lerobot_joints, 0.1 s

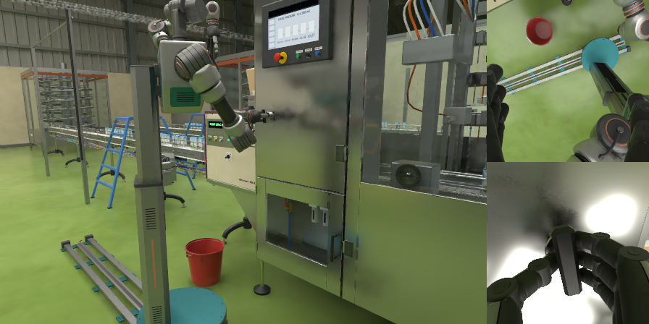R joints 34 -11 -79 80 -51 -48 -16, 539 291 1191, 82 57 -2, -57 82 -10, 13, tips 0 -16 144, 23 13 146, 0 15 146, -23 16 146. L joints 25 137 3 106 -38 105 -77, 277 398 1546, 0 0 -100, 0 -100 0, 126, tips 0 76 145, 23 -74 147, 0 -74 147, -23 -74 147. Torso joints 894. Base. Camera -95 -1478 1248, 27 95 -17, 96 -28 -2
{"right_j1.pos": 34.1, "right_j2.pos": -11.2, "right_j3.pos": -79.2, "right_j4.pos": 80.4, "right_j5.pos": -50.7, "right_j6.pos": -47.8, "right_j7.pos": -16.1, "right_grip.pos": 10, "right_thumb_x.pos": 0.0, "right_thumb_y.pos": -16.1, "right_thumb_z.pos": 144.1, "right_index_x.pos": 23.0, "right_index_y.pos": 13.2, "right_index_z.pos": 145.7, "right_middle_x.pos": 0.0, "right_middle_y.pos": 14.7, "right_middle_z.pos": 146.0, "right_ring_x.pos": -23.0, "right_ring_y.pos": 16.2, "right_ring_z.pos": 146.4, "left_j1.pos": 25.3, "left_j2.pos": 136.8, "left_j3.pos": 2.7, "left_j4.pos": 106.3, "left_j5.pos": -38.1, "left_j6.pos": 104.7, "left_j7.pos": -76.6, "left_grip.pos": 100, "left_thumb_x.pos": 0.0, "left_thumb_y.pos": 75.7, "left_thumb_z.pos": 144.9, "left_index_x.pos": 23.0, "left_index_y.pos": -74.0, "left_index_z.pos": 146.6, "left_middle_x.pos": 0.0, "left_middle_y.pos": -74.0, "left_middle_z.pos": 146.6, "left_ring_x.pos": -23.0, "left_ring_y.pos": -74.0, "left_ring_z.pos": 146.5, "t1.pos": 893.6, "forward.pos": 0.0, "left.pos": 0.0, "turn_left.pos": 0.0}

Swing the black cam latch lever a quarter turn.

{"right_j1.pos": 34.1, "right_j2.pos": -11.0, "right_j3.pos": -79.6, "right_j4.pos": 79.5, "right_j5.pos": -53.6, "right_j6.pos": -47.2, "right_j7.pos": -4.0, "right_grip.pos": 0, "right_thumb_x.pos": 0.0, "right_thumb_y.pos": 9.1, "right_thumb_z.pos": 130.6, "right_index_x.pos": 23.0, "right_index_y.pos": 1.3, "right_index_z.pos": 141.1, "right_middle_x.pos": 0.0, "right_middle_y.pos": 1.3, "right_middle_z.pos": 141.1, "right_ring_x.pos": -23.0, "right_ring_y.pos": -0.1, "right_ring_z.pos": 140.3, "left_j1.pos": 25.5, "left_j2.pos": 136.8, "left_j3.pos": 2.7, "left_j4.pos": 106.3, "left_j5.pos": -38.1, "left_j6.pos": 104.8, "left_j7.pos": -76.6, "left_grip.pos": 100, "left_thumb_x.pos": 0.0, "left_thumb_y.pos": 75.7, "left_thumb_z.pos": 144.9, "left_index_x.pos": 23.0, "left_index_y.pos": -74.0, "left_index_z.pos": 146.6, "left_middle_x.pos": 0.0, "left_middle_y.pos": -74.0, "left_middle_z.pos": 146.6, "left_ring_x.pos": -23.0, "left_ring_y.pos": -74.0, "left_ring_z.pos": 146.5, "t1.pos": 893.4, "forward.pos": 0.0, "left.pos": 0.0, "turn_left.pos": 0.0}
